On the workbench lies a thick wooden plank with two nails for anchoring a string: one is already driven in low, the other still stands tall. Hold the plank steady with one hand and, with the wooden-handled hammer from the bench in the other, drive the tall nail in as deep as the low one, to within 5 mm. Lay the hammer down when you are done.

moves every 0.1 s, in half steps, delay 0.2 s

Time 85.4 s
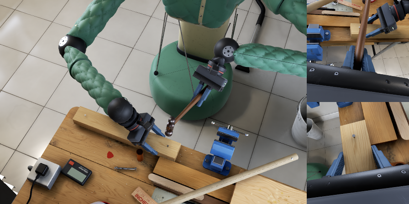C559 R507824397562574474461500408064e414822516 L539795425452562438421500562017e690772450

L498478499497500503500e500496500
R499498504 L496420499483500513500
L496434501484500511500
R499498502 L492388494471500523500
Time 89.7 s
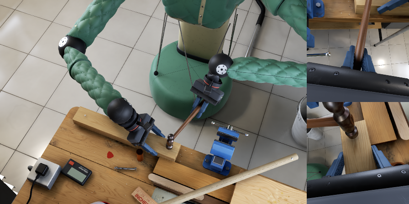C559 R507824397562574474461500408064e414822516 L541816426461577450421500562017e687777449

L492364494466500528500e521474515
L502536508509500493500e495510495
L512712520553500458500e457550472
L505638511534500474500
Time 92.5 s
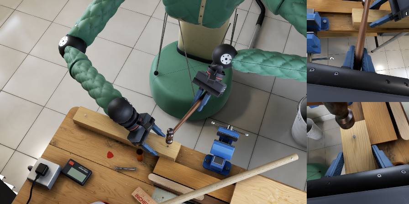C559 R507824397561574474461500408074e414822516 L540804426457572446422500562017e689774450

R486480510 L498456507500500500500e490482494
R471464514498500501500 L497468505500500500500e490492494
R458444520494498500500 L499480504e492500494
R456436522487494499497
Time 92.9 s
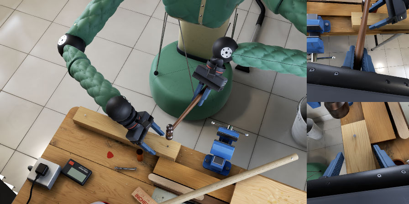C559 R505821398561574474461500408074e413821516 L540796426459575447421500562017e687769448

R474450518477490500500
R491464511469488500500
R502480508468488498497
R504482505468486498496
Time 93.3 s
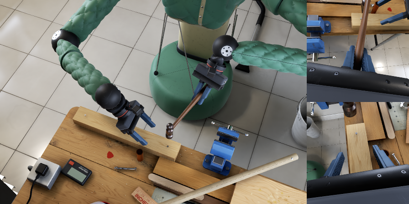C559 R498810402563571467466487407071e406819520 L540795427459575448421500562017e687768448

R504482505466486499500
R502480506466486499497
R505482509468486498500
R505480509466486499500
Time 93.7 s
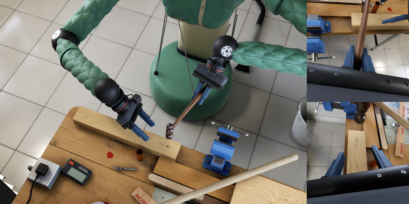C559 R499806402567561458475464410064e405823525 L540795427459575448421500562017e687768448

R504478507466488499500
R504480507468488498496
R502482508468486498500
R503480510466486499500
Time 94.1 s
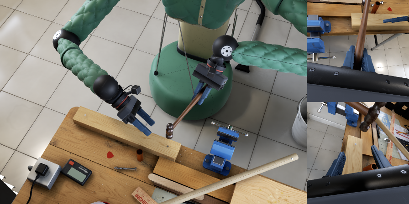C559 R500802404572549451484443420060e404828529 L540795427459575448421500562017e687768448

R505480511466486499500
R505480511468486498496
R505480509468488498500
R503480510466488499500
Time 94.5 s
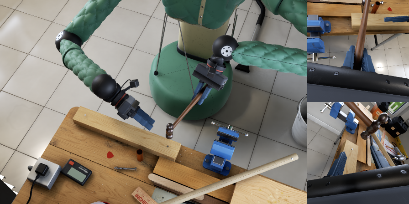C559 R501798405578535448493423437056e406836534 L540795427459575448421500562017e687768448

R503478510466486499500
R505480511468486498495
R505480511466486499500e536536502
R503480512466486499500
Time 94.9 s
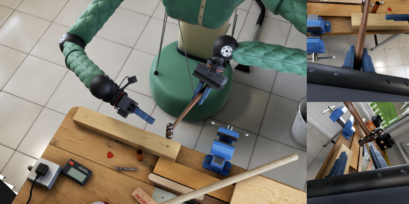C559 R502795407583523449497411455051e408840535 L540795427459575448421500562017e687768448

R504480513466486499500
R506482513466486499496
R509480510468486498500
R518482505470488498500
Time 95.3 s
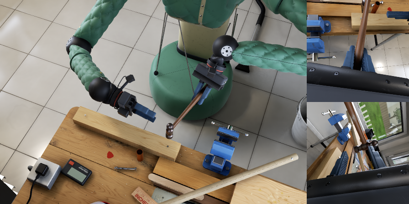C559 R503791409588510454500402479047e414847536 L540795427459575448421500562017e687767448

R538486494477490498500
R560492483485494500500
R563498479492498500500
R559500480
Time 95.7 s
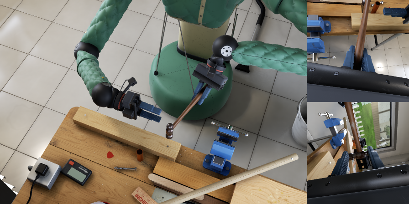C559 R511789407592501461500400499047e425853531 L540795427459575448421500562017e687767448

R549498482
R538498487
R519498495
hold
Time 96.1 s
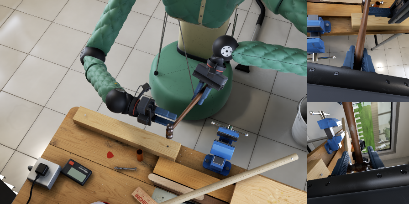C559 R523789403592500461500400501047e432853525 L540795427459575448421500562017e687767448

L497494503
R499496504500500500460
R499496504500500500460
R499496502500500500460
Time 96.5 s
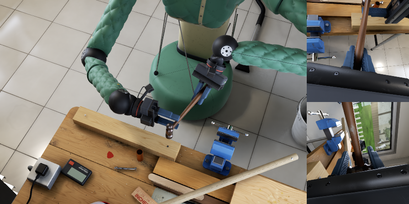C559 R523789403592500461500400501047e432853525 L540795427459575448421500562017e687767448

R499498502500500500466
hold
hold
L501494502
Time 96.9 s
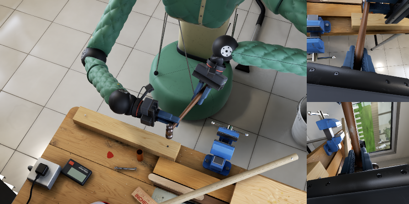C559 R523789403592500461500400500017e432853525 L540795427459575448421500562017e687768448

hold
hold
R499496502
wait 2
L499496502500500500527
hold
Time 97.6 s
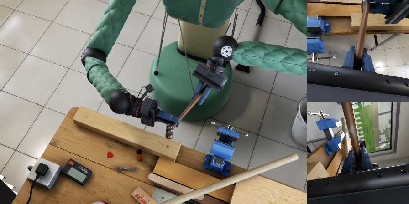C559 R523789403592500461500400500017e432853525 L540795427459575448422500562017e687768448

hold
hold
hold
hold
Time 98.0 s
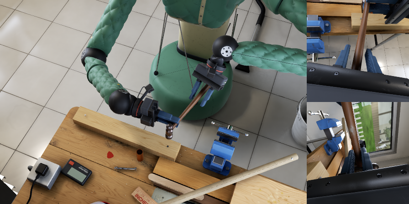C559 R523790403592500461501400500017e432853525 L540795426459575448422500562044e687767448

L503490510
L509476518
L521458523
L532440524
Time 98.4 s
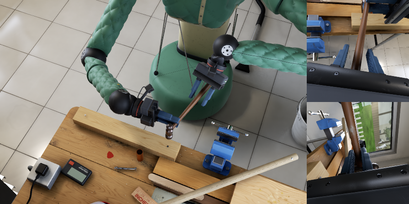C559 R523790403592500461501400500017e432853525 L541794427459575448422500562044e687767448

R495494504504502499500 L537428515
R486494502508508500500 L539424499
R473496499515514500500 L540426489
R462496498523518500500 L538430487
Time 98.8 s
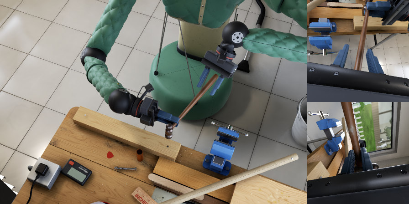C559 R522789403592501460500400498017e431852525 L548781431459575448422500562044e693763452

R458496497527520501500 L532442489
R456494498528520503500 L523456492
R454496498528522503500 L513472496
R454494500528522503500 L504488499
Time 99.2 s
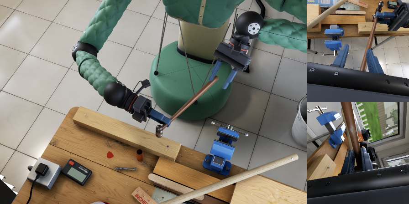C559 R514789402585510448500402480017e422847528 L556767428459575448422500562044e699759458

R454494500530522502500
R456494500529520500500 Le498496499
R454496500527520501500
R454494500528522503500e481470497
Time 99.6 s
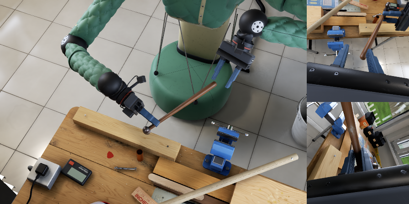C559 R504789401575525439496409459017e411838531 L557765427459575448422500562044e700759459

R455496502530522502500
R455496502530522502500
R455496502528522503500
R453496503528522503500
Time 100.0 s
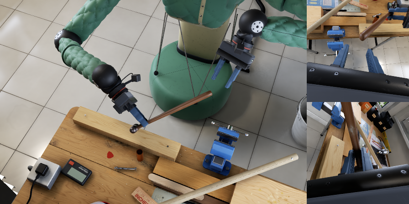C559 R495789401564540434489420441017e405831531 L557765427459575448422500562044e701757459

R453498503527522501500
R451500503527522501500
R447506504530522502500
R443508503530520502500
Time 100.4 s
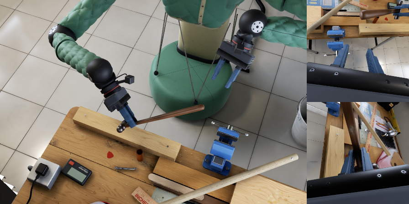C559 R484790400552555434478434428017e400823531 L557765427459575448422500562044e701757459

R441512504527520501500
R439514504527522501500
R435520506528522503500
R431522505528522503500
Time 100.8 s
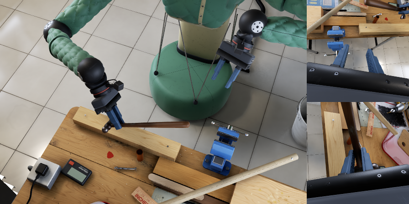C559 R470794401539572442465454419017e396814530 L557765427459575448422500562044e701757459

R429524505530522502500
R429526505530522502500
R429526505528522503500
R429528507528522503500e504490491
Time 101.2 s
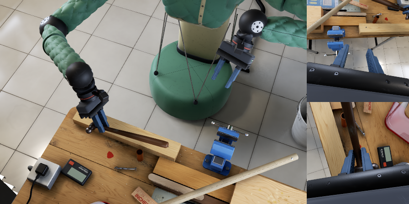C559 R457799401530583452453469417017e394810531 L557765427459575448422500562044e701757459

R431526507527522501500
R429526505529522500500
R431528507528520503500
R438536507526520503500
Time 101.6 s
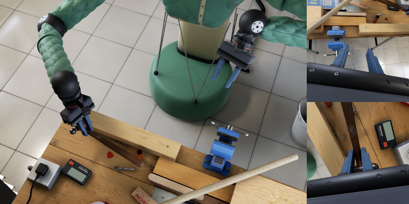C559 R441807402522592467439487422017e393806531 L557765427459575448422500562044e701757459

R450548506519516503500
R472558504511508501500
R488558503
R497548503
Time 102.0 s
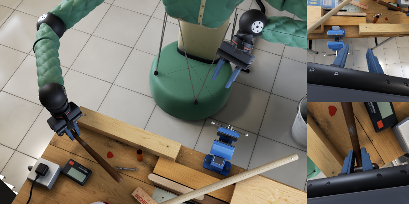C559 R429817403517597481430499429017e393804530 L557765427459575448422500562044e701757459

R499534502
R501522502
R501510502
R499502504
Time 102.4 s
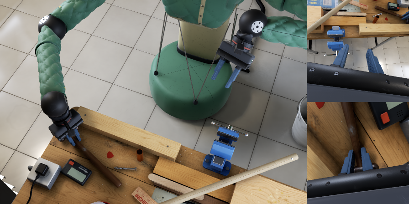C559 R428827403517597482430499429017e393808532 L557765427459575448422500562044e701757460

hold
hold
L499496502
R499502502500500500519
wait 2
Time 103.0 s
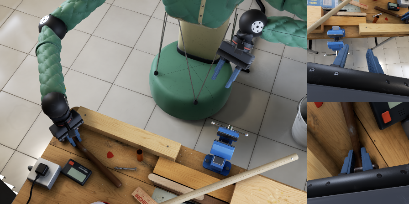C559 R428828403517597482430499429017e393809532 L557765427459575448422500562044e701757459

hold
hold
hold
hold
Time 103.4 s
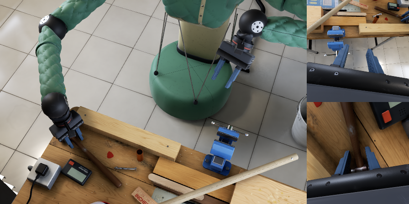C559 R428829403517597482430499429036e393809532 L557765427459575448422500562044e701757459

hold
R497486505
R494466508
R491442513500500500503
R488424516e499476488
R484412517500500500506
R484408517
